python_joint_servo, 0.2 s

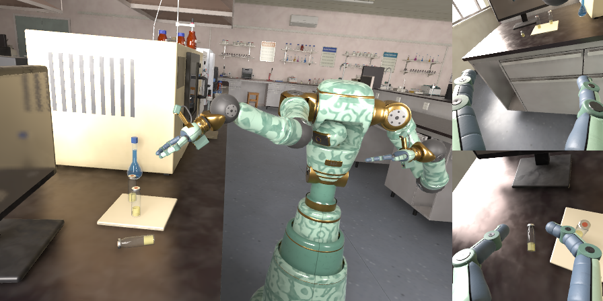R joints 83 -5 63 66 -66 -52 100, 557 -468 198, 49 -67 -55, -86 -48 -17, 31, tips 0 -21 96, 0 21 97. L joints 5 39 0 144 -93 53 -135, 308 66 175, 39 -91 -15, -88 -32 -34, 83, tips 0 50 96, 0 -49 97. Torso joints 352. Camera 1127 -261 391, -95 -12 -28, -15 99 8
right.servo_j([1.456, -0.080, 1.091, 1.157, -1.156, -0.913, 1.752])
right.gripper.move(0.031)
right.move_thumb(0.000, -0.021, 0.096)
right.move_index(0.000, 0.021, 0.097)
left.servo_j([0.082, 0.682, 0.008, 2.520, -1.629, 0.931, -2.360])
left.gripper.move(0.083)
left.move_thumb(0.000, 0.050, 0.096)
left.move_index(0.000, -0.049, 0.097)
torso.move(0.352)

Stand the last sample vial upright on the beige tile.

right.servo_j([1.522, 0.009, 1.091, 0.937, -1.229, -0.958, 1.901])
